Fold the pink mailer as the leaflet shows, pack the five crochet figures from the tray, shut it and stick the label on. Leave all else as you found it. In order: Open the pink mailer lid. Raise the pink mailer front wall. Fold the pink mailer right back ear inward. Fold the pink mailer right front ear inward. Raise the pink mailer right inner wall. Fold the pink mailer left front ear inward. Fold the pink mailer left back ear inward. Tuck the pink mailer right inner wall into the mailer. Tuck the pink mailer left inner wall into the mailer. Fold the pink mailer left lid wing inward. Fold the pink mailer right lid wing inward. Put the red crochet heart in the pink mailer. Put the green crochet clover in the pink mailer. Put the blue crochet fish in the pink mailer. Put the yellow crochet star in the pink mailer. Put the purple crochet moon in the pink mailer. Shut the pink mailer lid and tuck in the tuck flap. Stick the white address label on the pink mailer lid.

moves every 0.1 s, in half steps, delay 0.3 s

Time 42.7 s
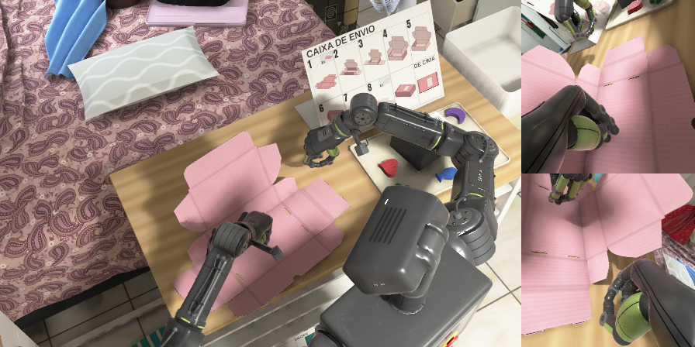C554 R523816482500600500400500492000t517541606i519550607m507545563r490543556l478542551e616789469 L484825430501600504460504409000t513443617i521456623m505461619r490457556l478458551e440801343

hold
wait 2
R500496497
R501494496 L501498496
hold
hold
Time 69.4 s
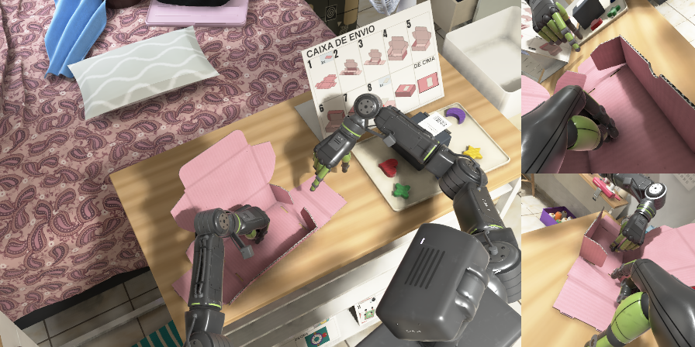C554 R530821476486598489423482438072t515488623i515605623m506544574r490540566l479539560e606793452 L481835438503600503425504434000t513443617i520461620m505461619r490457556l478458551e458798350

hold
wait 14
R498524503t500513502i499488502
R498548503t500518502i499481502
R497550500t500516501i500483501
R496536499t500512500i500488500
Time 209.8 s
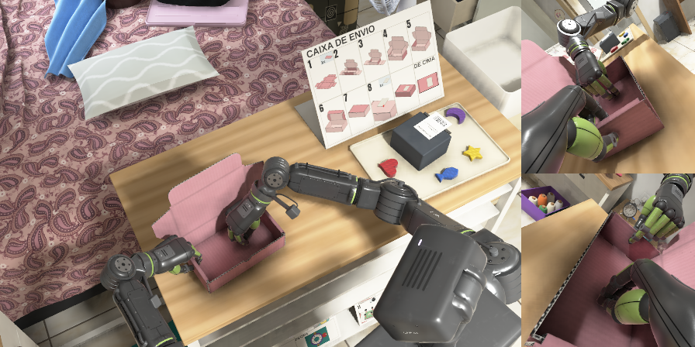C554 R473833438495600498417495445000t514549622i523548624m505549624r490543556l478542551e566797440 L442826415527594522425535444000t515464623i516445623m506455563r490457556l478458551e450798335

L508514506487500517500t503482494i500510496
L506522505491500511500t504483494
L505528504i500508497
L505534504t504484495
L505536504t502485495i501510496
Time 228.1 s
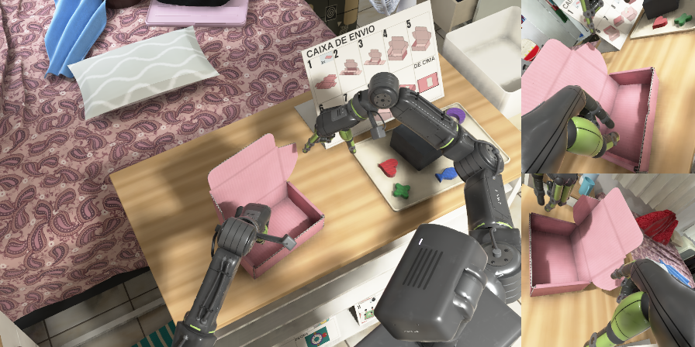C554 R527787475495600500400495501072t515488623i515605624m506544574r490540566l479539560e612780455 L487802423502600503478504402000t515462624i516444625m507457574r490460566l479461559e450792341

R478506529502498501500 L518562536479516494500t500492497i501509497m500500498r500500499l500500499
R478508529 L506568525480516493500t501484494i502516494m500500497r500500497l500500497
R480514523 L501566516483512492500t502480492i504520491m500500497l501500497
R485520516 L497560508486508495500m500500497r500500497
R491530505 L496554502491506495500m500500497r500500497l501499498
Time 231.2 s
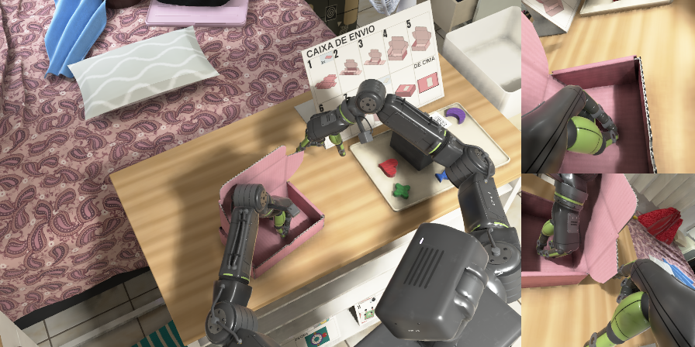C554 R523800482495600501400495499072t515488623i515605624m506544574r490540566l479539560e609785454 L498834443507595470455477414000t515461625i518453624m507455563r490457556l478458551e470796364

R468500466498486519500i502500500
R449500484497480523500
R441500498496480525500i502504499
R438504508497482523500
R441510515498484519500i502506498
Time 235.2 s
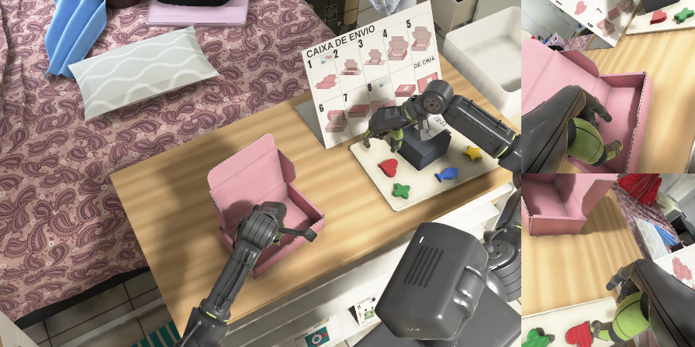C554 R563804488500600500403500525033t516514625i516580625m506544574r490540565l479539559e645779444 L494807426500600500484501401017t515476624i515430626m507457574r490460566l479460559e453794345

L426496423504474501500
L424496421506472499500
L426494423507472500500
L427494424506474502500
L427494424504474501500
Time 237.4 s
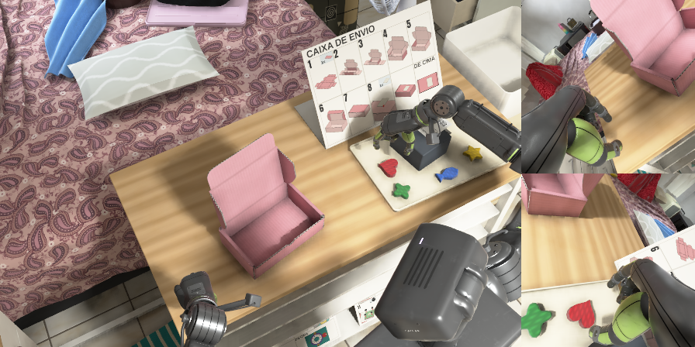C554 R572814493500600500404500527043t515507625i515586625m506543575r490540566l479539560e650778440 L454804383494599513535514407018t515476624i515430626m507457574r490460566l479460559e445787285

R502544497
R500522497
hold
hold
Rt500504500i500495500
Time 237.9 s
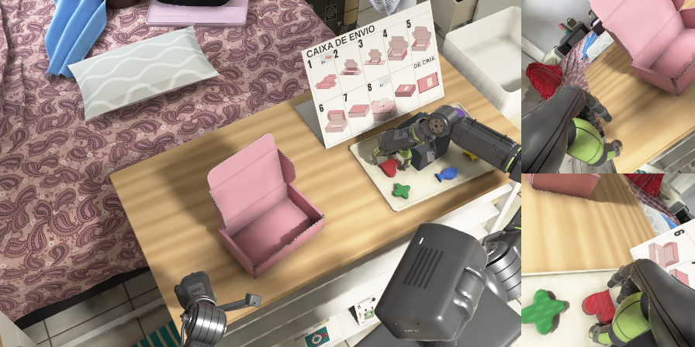C554 R572830493500600500404500527043t515507625i515586625m506544575r490540566l479539560e651782438 L454804383494599513535514407018t515476624i515430626m507457574r490460566l479460559e445787285

hold
Rt500504500i500495500
Rt500504500i500495500
Ri500495500
Rt500503500i500495500
Rt500503500i500495500
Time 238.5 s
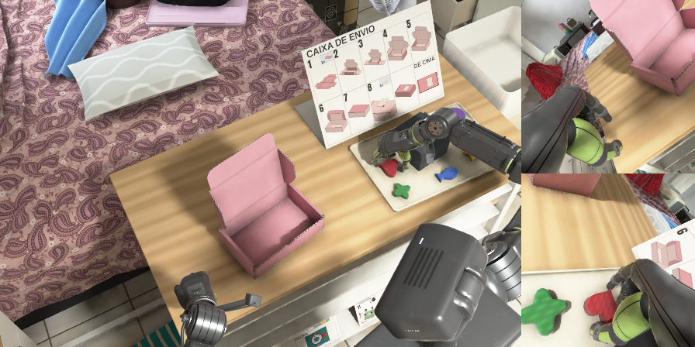C554 R572831492500600500404500526038t515510625i515582625m506544575r490540566l479539560e651782438 L454804383494599513535514407018t515476624i515430626m507457574r490460566l479460559e445787285

Ri500497500m500500499r500500499l500500499
Rt500509499i500492499m500500497r500500497l500500498
Rt501514498i501487498l500500497
Rt501514498m500500497r500500497
Rt501516498i502484497m500500497r500500497l501501497
Rm500500497r500500497
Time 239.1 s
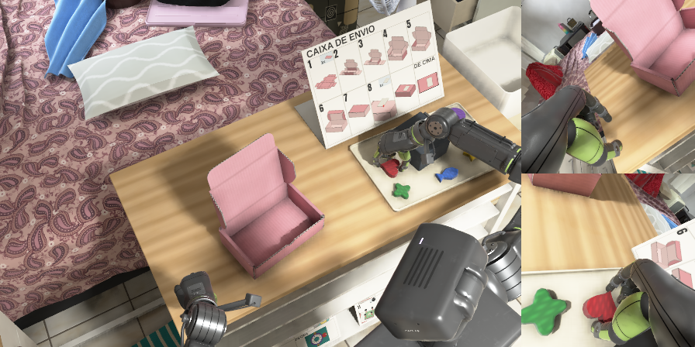C554 R572831493500600500404500527031t515514624i515577625m506544573r490540565l479539559e651782438 L454804383494599513535514407018t515476624i515430626m507457574r490460566l479460559e445787285

Rm500500497r500500497l501501498
Rm500500497r500501497l500500498
R501490498
R498450499m500500497r500501497l500500498e502480504
R490410493
R466408472500502500500m500500497r500501498l500501498
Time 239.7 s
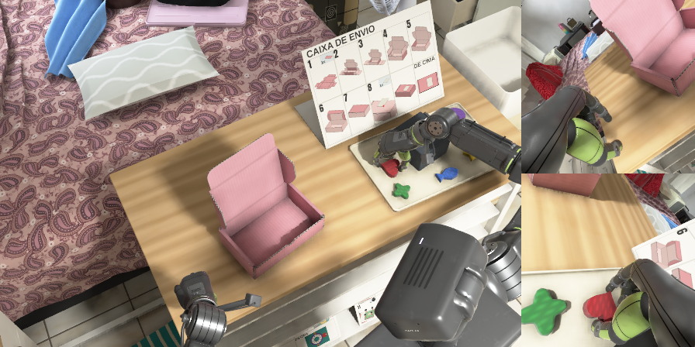C554 R572831493500600500404500527030t515515624i515576625m506544568r490540560l479540554e651782438 L454804383494599513535514407018t515476624i515430626m507457574r490460566l479460559e445787285

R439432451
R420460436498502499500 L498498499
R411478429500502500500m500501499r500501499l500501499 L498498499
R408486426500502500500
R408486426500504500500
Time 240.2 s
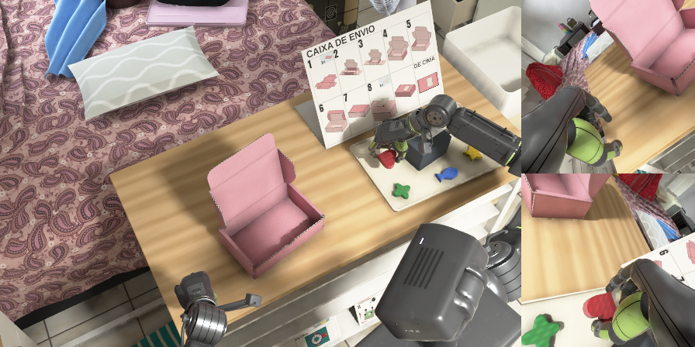C554 R565814487500600501404500527030t515515624i515576625m506544564r490542557l478541552e649779440 L454804383494599513535514407018t515476624i515430626m507457574r490460566l479460559e445787285

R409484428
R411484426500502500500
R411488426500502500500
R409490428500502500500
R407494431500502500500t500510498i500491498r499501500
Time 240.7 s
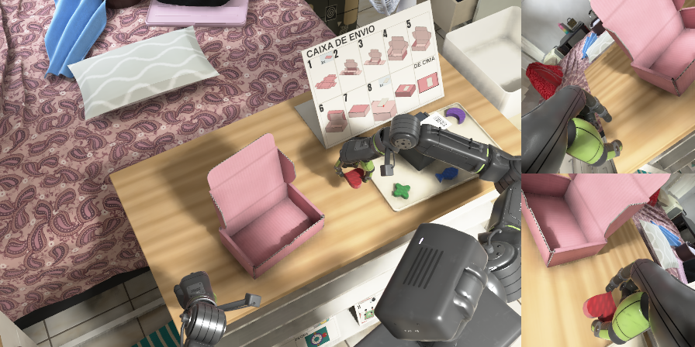C554 R541810468500600500405500530031t515515624i515576625m506545563r490542556l478542551e634786447 L453804383494599513535514407018t515476624i515430626m507457574r490460566l479460559e445787285

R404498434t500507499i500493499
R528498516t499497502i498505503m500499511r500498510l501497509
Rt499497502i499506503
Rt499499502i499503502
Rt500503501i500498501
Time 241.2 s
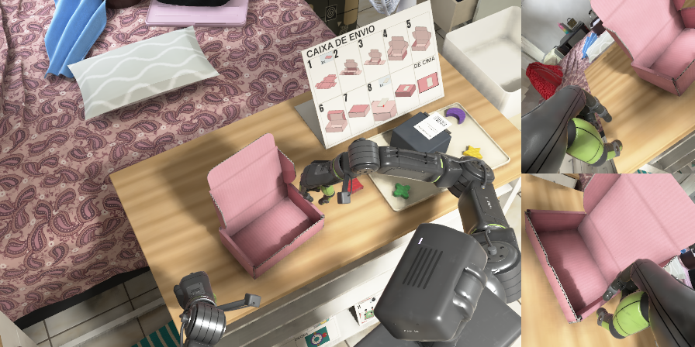C554 R516809449500600500405500532003t516533622i517558622m506545563r490543556l478542551e607792452 L453804383494599513535514407018t515476624i515430626m507457574r490460566l479460559e445787285

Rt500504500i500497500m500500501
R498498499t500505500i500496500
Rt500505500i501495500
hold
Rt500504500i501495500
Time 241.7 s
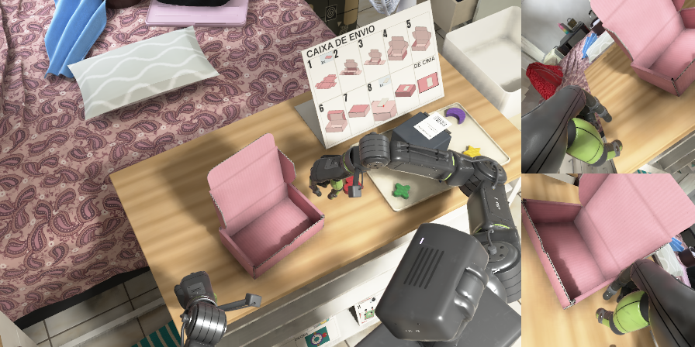C554 R525809455500600500405500532005t515533624i515561626m506543574r490541566l479539560e617791451 L453804383494599513535514407018t515476624i515430626m507457574r490460566l479460559e445787285

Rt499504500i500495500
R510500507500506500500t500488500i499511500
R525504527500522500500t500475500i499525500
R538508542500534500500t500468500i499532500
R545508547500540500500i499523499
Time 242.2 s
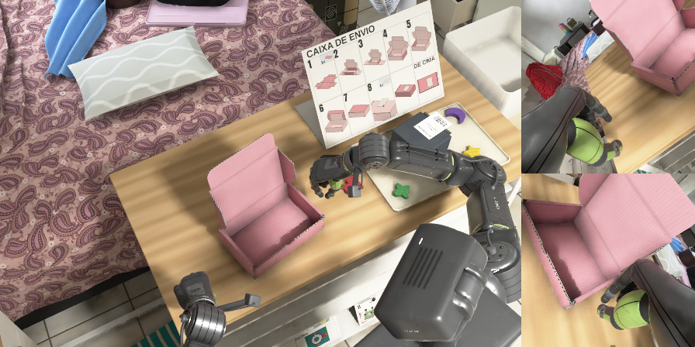C554 R525808455500600500405500532000t515539624i516555626m506543574r490541566l479539560e617791451 L453804383494599513535514407018t515476624i515430626m507457574r490460566l479460559e445787285

R545508547500540500500
R542508547501538498500
R542508547501538498500
R542508547502540501500t500499500
R543508546502540501500
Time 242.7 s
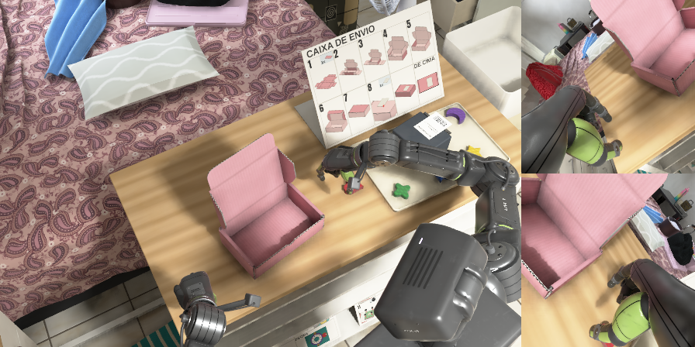C554 R534811465500600499418500558044t515507625i515587625m506543574r490541566l479539560e624790450 L453804383494599513535514407018t515476624i515430626m507457574r490460566l479460559e445787285

R543508546501538498500
R533508536501530498500
R517502518500516500500
R505498504
hold
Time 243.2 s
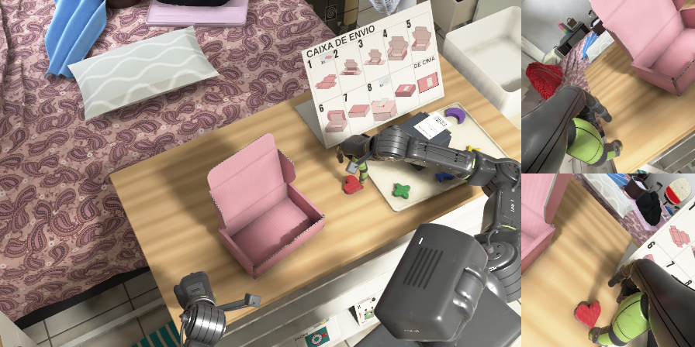C554 R545813478500600500444500583046t515505625i515588625m506543574r490541566l479539560e630789448 L453804383494599513535514407018t515476624i515430626m507457574r490460566l479460559e445787285

hold
R500528497
R498556499
R498568499
R500562500e507514490
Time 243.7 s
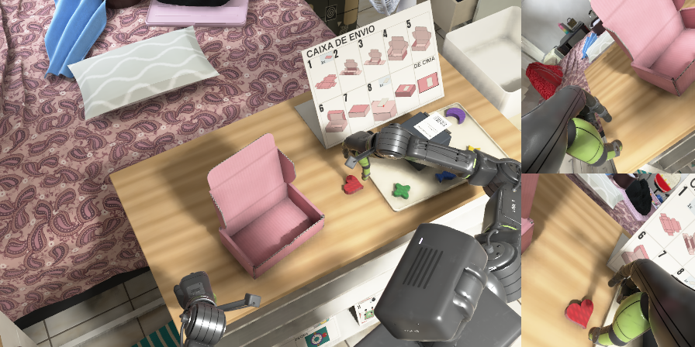C554 R546814481500600500450500587046t515505625i515588625m506543574r490541566l479539560e631789448 L453804383494599513535514407018t515476624i515430626m507457574r490460566l479460559e445787285

R501554498
R501540498
R501522498
R501506498
hold
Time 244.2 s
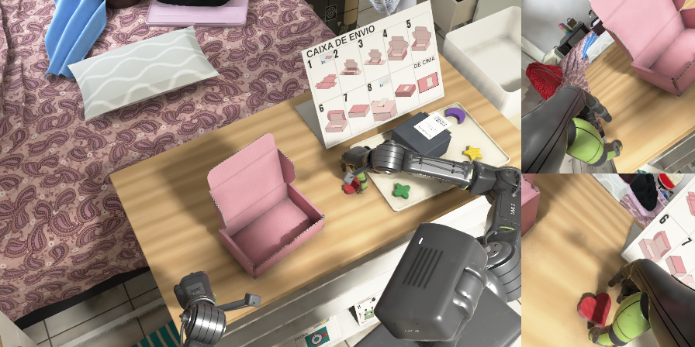C554 R546830481500600500450500587046t515505625i515588625m506543574r490541566l479539560e632793445 L453804383495599513535514407018t515476624i515430626m507457574r490460566l479460559e445786285

hold
R501498498501500498500
Rt500504500i500494501
hold
Ri500494500
Rt500503500
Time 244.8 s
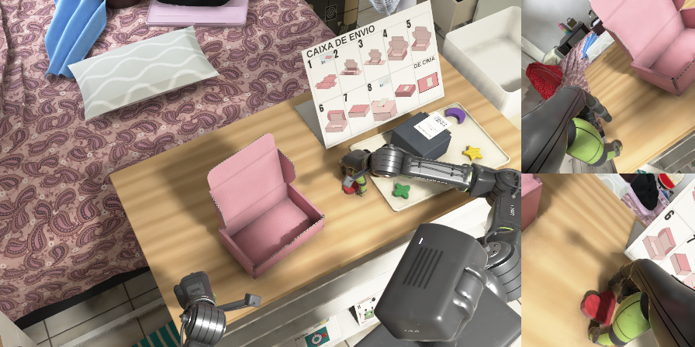C554 R546833481500600500450500587046t515505625i515588625m506543574r490541566l479539560e633795445 L453804383494599513535514407018t515476624i515430626m507457574r490460566l479460559e445786285

Rt500503500i500496500
Rt500503500i500495500
Rt500503500
Rt500503500i500495500
Rt500504500i500495500
Ri500494500
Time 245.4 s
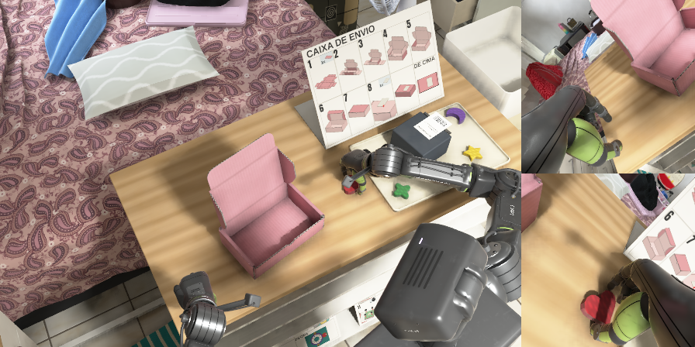C554 R546833481500600500450500587037t515511625i514581626m506543574r490541566l479539560e632795445 L453804383494599513535514407018t515476624i515430626m507457574r490460566l479460559e445786285

Rt501504500i501494500
Rt501502500i501497500
Rt501508499i502492499m500500499r500500499l500500498
Rt501513498i502487497m500500497r500500497
Rt500514498i501485497l501500497
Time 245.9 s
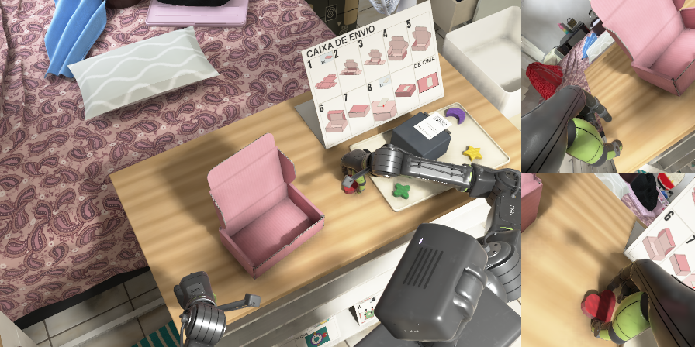C554 R546833481500600500450500587031t515514625i514576626m506543574r490541566l479539560e632795445 L453804383494599513535514407018t515476624i515430626m507457574r490460566l479460559e445786285

Rt500515498i501484497m500500497r500500497
Rm500500497r500500497l501501497
Rm500500497
Rm500500497r500500497l500500498
R503492500m500500497l500500498
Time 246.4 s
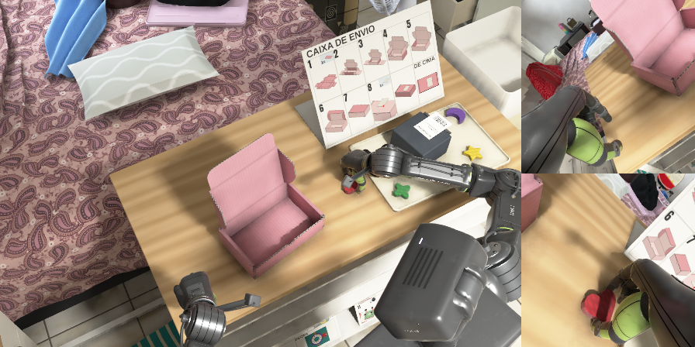C554 R546833481500600500450500587029t515515624i515575625m506543570r490541562l479539557e632795445 L453804383495599513535514407018t515476624i515430626m507457574r490460566l479460559e445786285

R501454498m500500497r500501497l500500498
R495414496
R481402478499490502500m500501497r500501498l500501498
R466416459499480502500
R452442441500472500500
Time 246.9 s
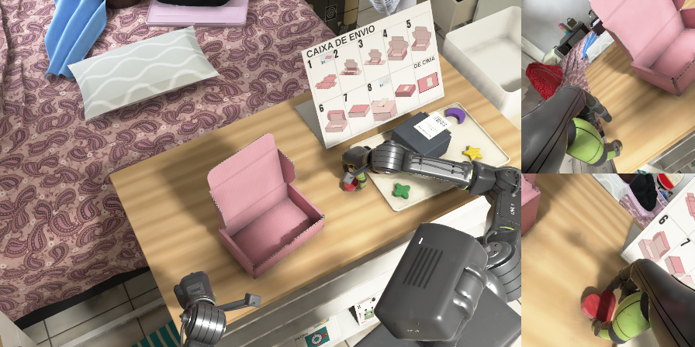C554 R546827481501600500450500587029t515515624i515575625m506543566r490541558l479540553e632794445 L453804383494599513535514407018t515476624i515430626m507457574r490460566l479460559e445786285

R441466429500468500500m500501499r499501499l500501499
R436478423500464500500
R433482423500464500500e442502513
R429486428500470500500
R424490431500478500500
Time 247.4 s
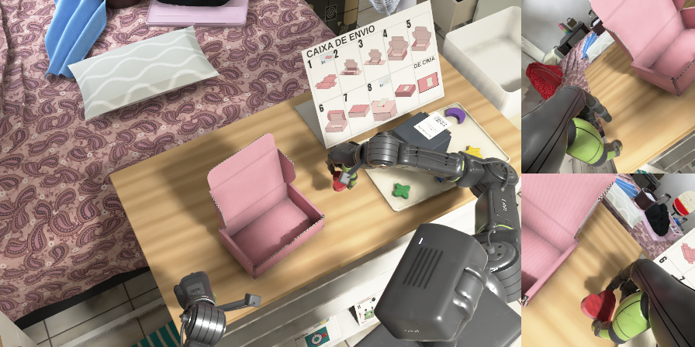C554 R534811467500600500432500574030t515515624i515575625m506545563r490542556l478541551e623791450 L453804383494599513535514407018t515476624i515430626m507457574r490460566l479460559e445786285

R416496435500486500500
R412500440500492500500
R413502443
R412504444499498502500
R412504444
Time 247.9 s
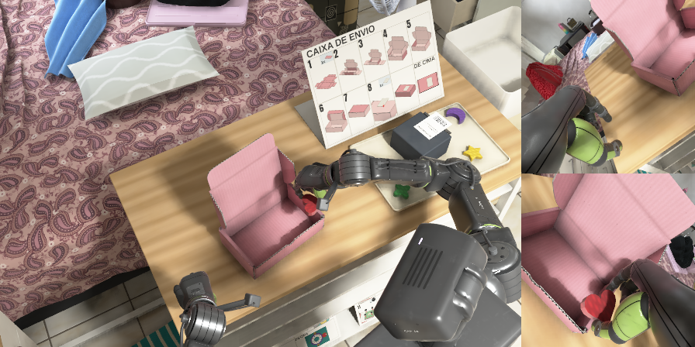C554 R516809450501600500418500558030t515515624i515575625m506545563r490542556l478542551e603792452 L453804383494599513535514407018t515476624i515430626m507457574r490460566l479460559e445787285

R415508447502496501500
R419522455
R427540467e441506472
R449566484
R474584500
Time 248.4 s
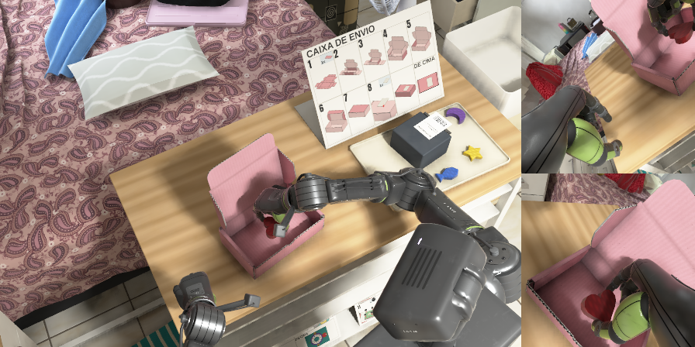C554 R489811434501600500416500555030t515515624i515575625m506545563r490542556l478542551e577794447 L453804383495599513535514407018t515476624i515430626m507457574r490460566l479460559e445786285

R494582505
R501560506
R503532502
R503508500500498500500
hold
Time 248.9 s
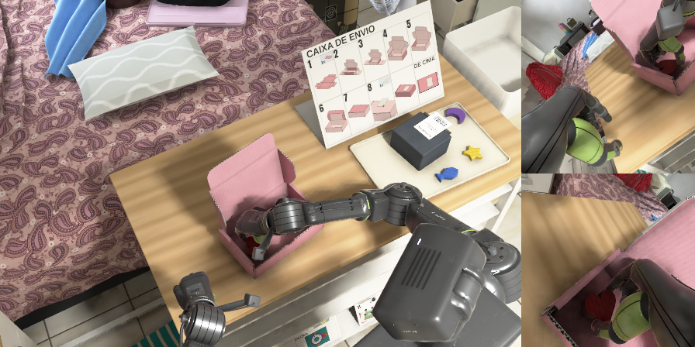C554 R479830432501600500416501555030t515515624i515575625m506545563r490542556l478542551e570800441 L453804383495599513535514407018t515476624i515430626m507457574r490460566l479460559e445787286

hold
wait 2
R503498502
R505498504
hold
hold
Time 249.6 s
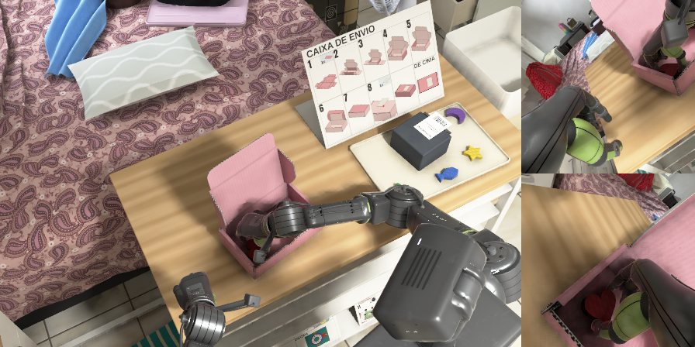C554 R479832432501600500416501554030t515515624i515575625m506545563r490542556l478542551e571802440 L453804383495599513535514407018t515476624i515430626m507457574r490460566l479460559e445787285

hold
Rt500508499i501493499
Rt500499500i500499500
Rt500498500i500502500
Rt500496500i500504500
Rt500495500i500508500m500499503r500499502l500499501
Rt500496500m500499506r501497503l501497503
Rt500499500i500504500r500499506l501498505
Rm500500506r500499504
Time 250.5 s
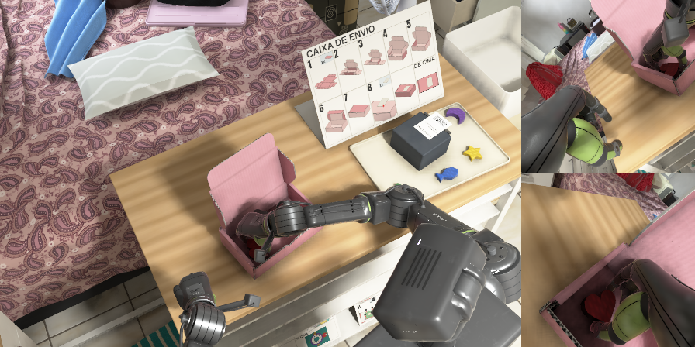C554 R479832432501600500416501554034t515513625i514577625m506545563r490542556l478542551e571802440 L453804383495599513535514407018t515476624i515430626m507457574r490460566l479460559e445787286

R504474501m500500505r500500503l500500502
R509430502m500499505r500500502l500500502
R531410509r500500502
R563424520500498500500r500500502e542468535
R590444531500496500500r500500502l500500502
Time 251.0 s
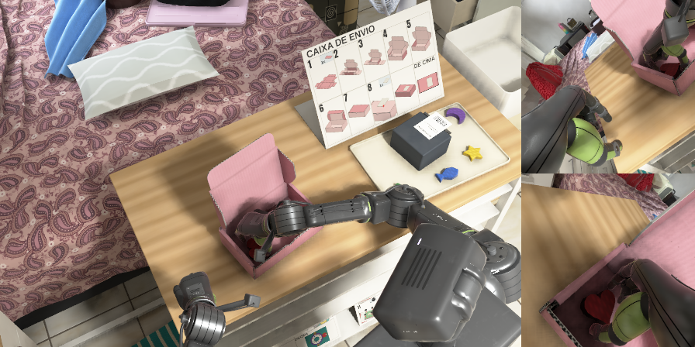C554 R479830432501600500416501554039t515510624i514583625m506544571r490540562l479539556e571801441 L453804383495599513535514407018t515476624i515430626m507457574r490460566l479460559e445787286

R600458537500496500500r500500502
R601468543498496499500r500500502
R601476550498494499500l501500501
R600484554498492499500
R598488556497492500500
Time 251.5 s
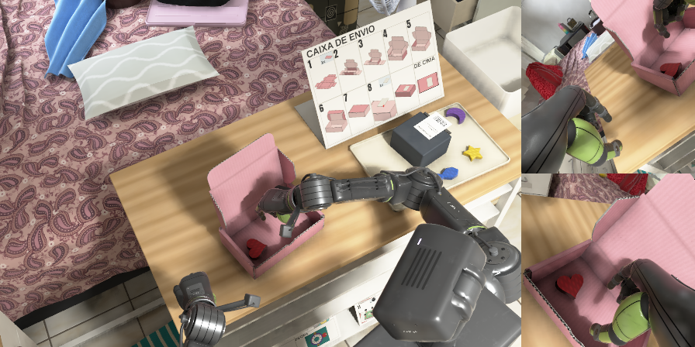C554 R496813438500600501415500552038t515510625i514583625m506543574r490540565l478539559e583794449 L453804383495599513535514407018t515476624i515430626m507457574r490460566l479460559e445787286

R600492554497492500500
R603496549500492500500
R606500546500490500500e624470480
R607504542500488500500
R608508537500488500500
